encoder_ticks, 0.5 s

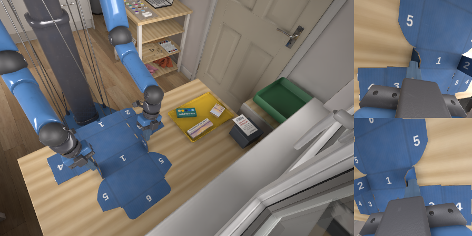R joints -5 13 73 14 -71 3, 570 -126 69, 25 25 -93, 0 -97 -26, 0. L joints -5 16 70 14 -74 4, 569 122 68, 18 -25 -95, 0 -97 26, 0. Torso joints 777. Base. Camera 953 -127 834, -41 45 -79, 60 79 14
1996,2199,2879,2206,1245,2087,0,1993,2231,2840,2209,1202,2091,0,777,0,0,2048

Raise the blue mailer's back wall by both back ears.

1905,2233,2769,2150,1338,2173,0,1907,2271,2719,2163,1293,2168,0,777,0,0,2048
